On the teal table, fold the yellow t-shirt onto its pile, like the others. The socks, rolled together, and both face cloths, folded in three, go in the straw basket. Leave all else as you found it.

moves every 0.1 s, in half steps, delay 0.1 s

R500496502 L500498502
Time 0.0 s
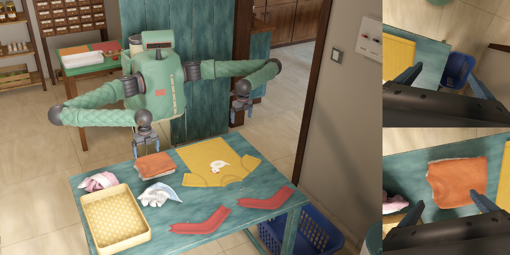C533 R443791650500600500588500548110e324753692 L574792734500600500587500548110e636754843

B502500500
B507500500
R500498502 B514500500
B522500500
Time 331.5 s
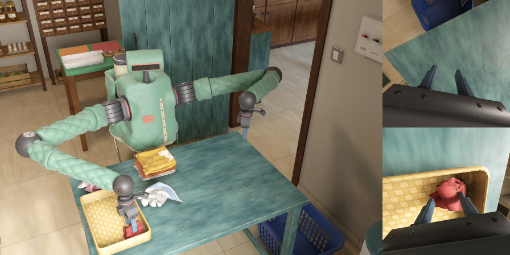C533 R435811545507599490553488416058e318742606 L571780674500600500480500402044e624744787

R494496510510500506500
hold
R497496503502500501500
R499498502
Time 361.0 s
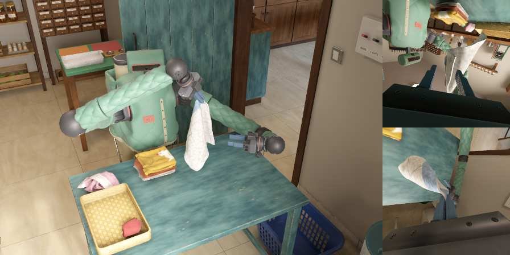C533 R513697621549582529545448572003e374709600 L545755628403502525475500403046e606814725

L498496499500500500497
R496498499
hold
hold
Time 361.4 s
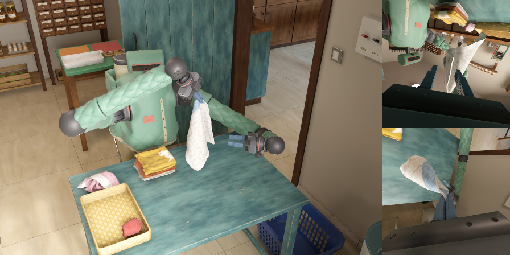C533 R513697621549582528546448572003e373709600 L545755628403502525475501403043e606814725

Le501492498
Le509480502
L499496502e512476505
Le507486502
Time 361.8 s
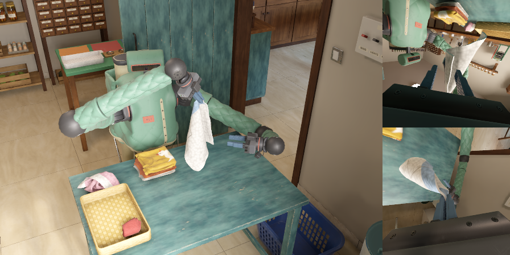C533 R512697620549582529546448572003e373709600 L544755628403502525475501403043e608810726

hold
hold
hold
hold
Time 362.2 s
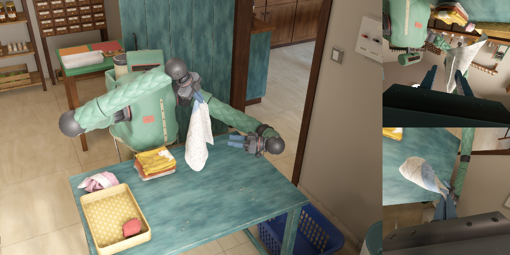C533 R513697620549582528546448572003e373709600 L545755628403502525475500403043e609809727

hold
hold
hold
hold
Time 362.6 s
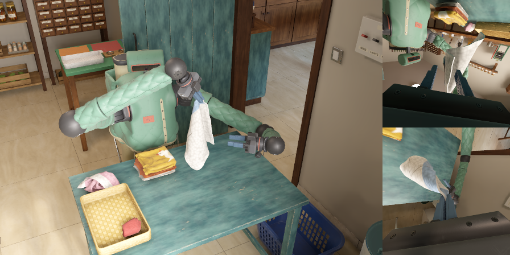C533 R513697620549582529546448572003e373709600 L545755628403502525475501403043e609809727

hold
hold
hold
hold
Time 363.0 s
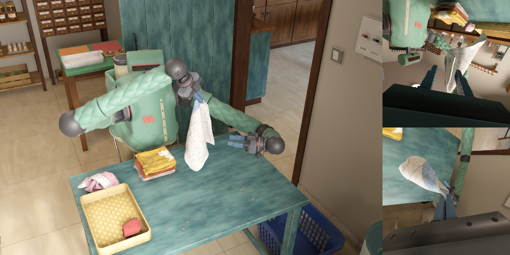C533 R513697620549582529546448572003e373709600 L545755628403502525475501403043e609809727

hold
hold
hold
hold
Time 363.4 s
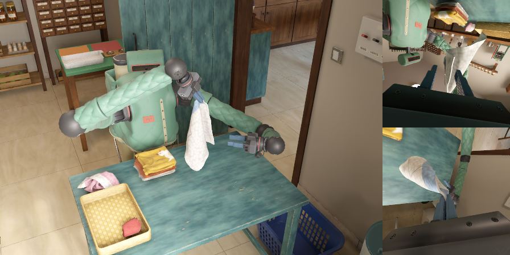C533 R513697620549582529546448572003e373709600 L545755628403502525475501403043e609809727

hold
hold
hold
hold
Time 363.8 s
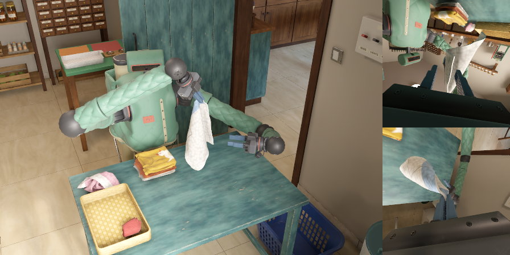C533 R513697620549582529546448572003e373709600 L545755628403502525475501403043e609809727

hold
hold
hold
hold
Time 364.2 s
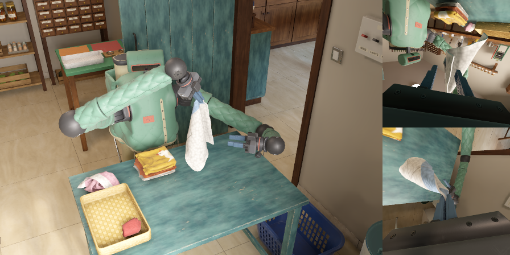C533 R513697620549582529546448572003e373709600 L545755628403502525475501403043e609809727

hold
hold
hold
hold
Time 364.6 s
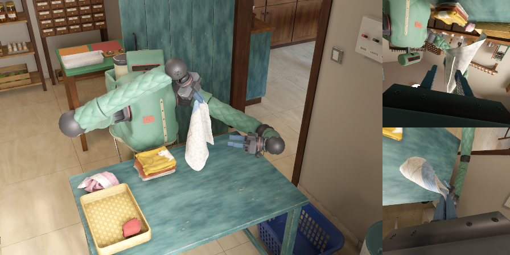C533 R513697620549582529546448572003e373709600 L545755628403502525475501403043e609809727

hold
hold
hold
hold
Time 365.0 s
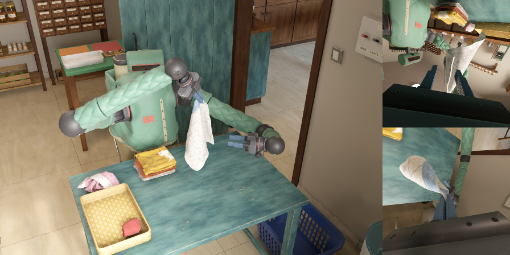C533 R513697620549582529546448572003e373709600 L545755628403502525475501403043e609809727

hold
hold
hold
hold
hold
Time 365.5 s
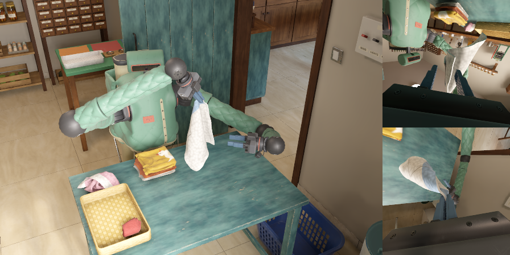C533 R513697620549582529546448572003e373709600 L545755628403502525475501403043e609809727

R496494501 L499492502
R496482501e509492496 L499482502e496488491
R497466503e509476496 L496466501e496472491
R497450503e511464495 L496452501e495460489
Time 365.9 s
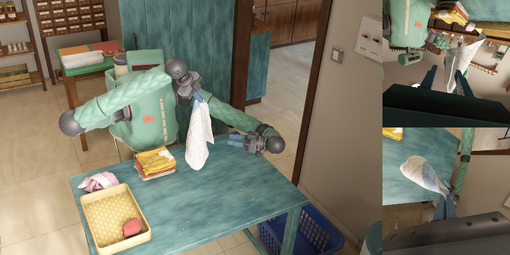C533 R513694620549582529546448572003e373706600 L545751628403502525475501403043e609806727

R497444503e516462496 L497444503e495458487
R498448500e514464497 L499448502e495460489
R498458500e511470495 L498458500e494464491
R496460501e509470494 L498462500e494464491
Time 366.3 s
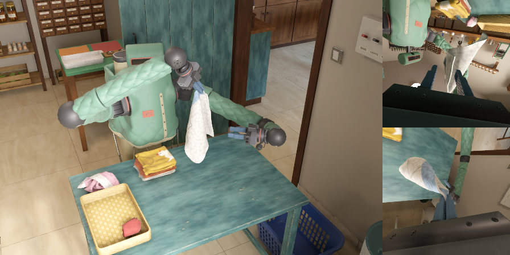C533 R513685620549582528546448572003e374699600 L545742628403502525475500403043e609799727

R496456501e509466494 L496456501e493462489
R496452501e509462496 L496450501e493458489
R497452503e511464495 L496452501e496458491
R497456503e511468495 L499456502e496460491
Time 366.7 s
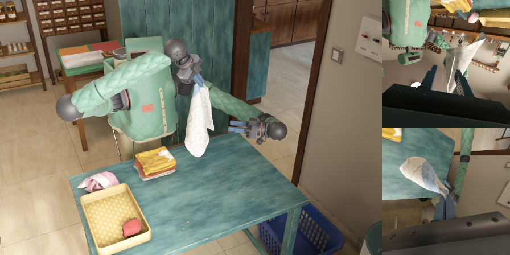C533 R513675620549582528546448572003e374688600 L545732628403502525475501403043e609788727

R496458501e511470493 L499458502e494464491
R498462500e509468494 L498460500e494462491
R496472501e506474492 L496472501e494468493
hold
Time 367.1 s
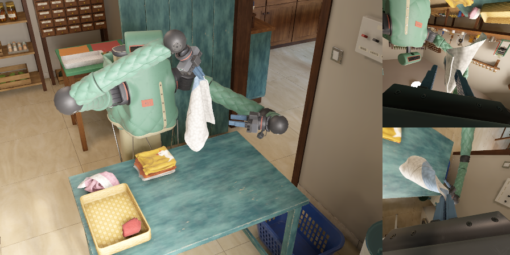C533 R513668620549582529546448572003e374682600 L545726628403502525475501403043e609782727

R497494503
hold
hold
hold
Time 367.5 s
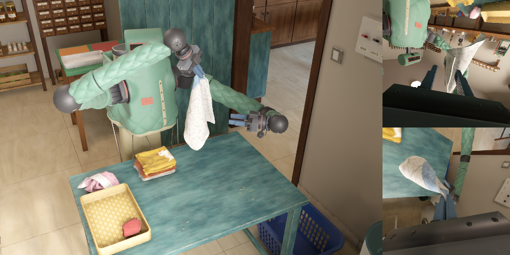C533 R513667620549582529546448572003e373680600 L545725628403502525475501403043e609780727

L497494503
hold
hold
hold
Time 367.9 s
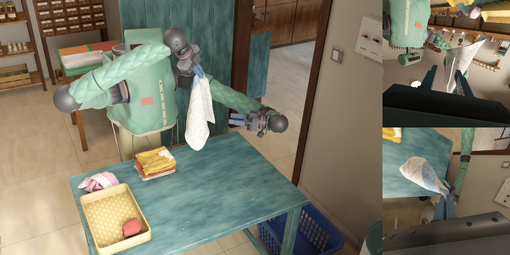C533 R513667621549582528546448572003e373679600 L545725628403502525475501403043e609779727

hold
hold
hold
hold
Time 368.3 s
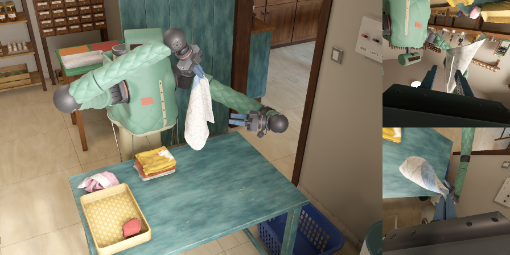C533 R513667620549582529546448572003e373679600 L545725628403502525475501403043e609779727

hold
hold
hold
hold
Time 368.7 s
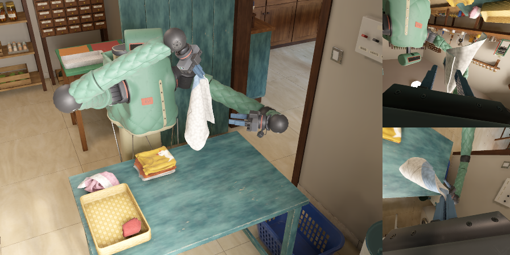C533 R513667620549582528546448572003e373679600 L545725628403502525475501403043e609779727

hold
hold
hold
hold
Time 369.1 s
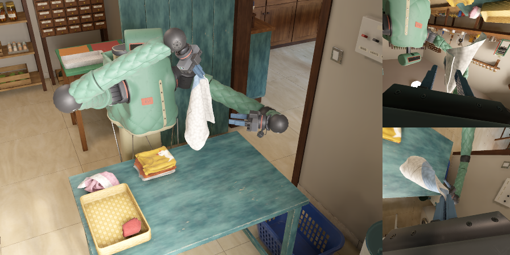C533 R513667620549582529546448572003e373679600 L545725628403502525475501403043e609779727

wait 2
L492498500500500500503e489508482
L485500498e482520476
L479502497500502498497e476526471
L472502496500502498496e476524469
L468502497500502498500e479518472
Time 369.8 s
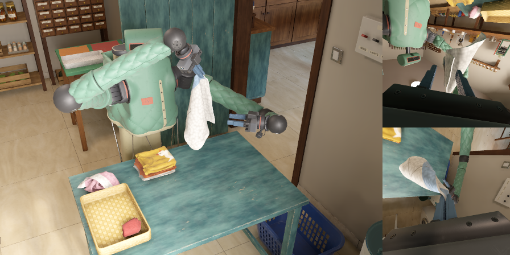C533 R513667620549582528546448572003e373679600 L542725627403502525475501403043e606783724

L465502498498502499500e484512475
L465500500498502499500
L463500501
L464498505e477520475
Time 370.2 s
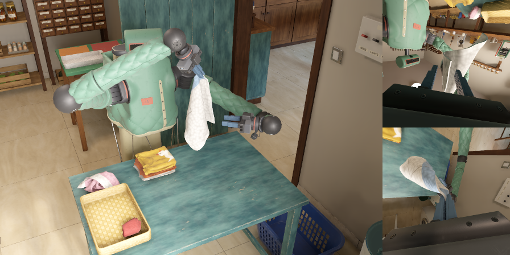C533 R513667620549582529546448572003e373680600 L536726627404503527473500404042e604785722

L463498507500502498500e468534471
L463498509e471532476
L462498511500502500500e482520486
L465498515
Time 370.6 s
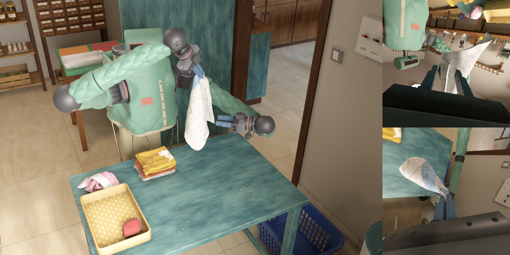C533 R512667620549582529546448572003e373679600 L528727628404504528472500404042e600790718

L469498516
L475498514
L482496509
L489496505
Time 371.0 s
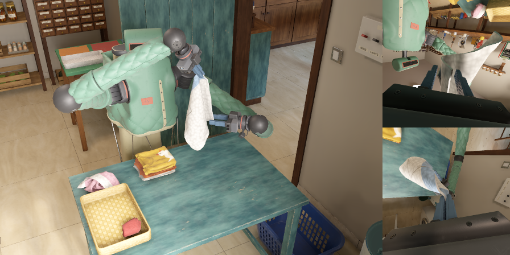C533 R512667620549582529546448572003e373679600 L522727630404504528472500404042e599792718

L495498503
hold
hold
hold
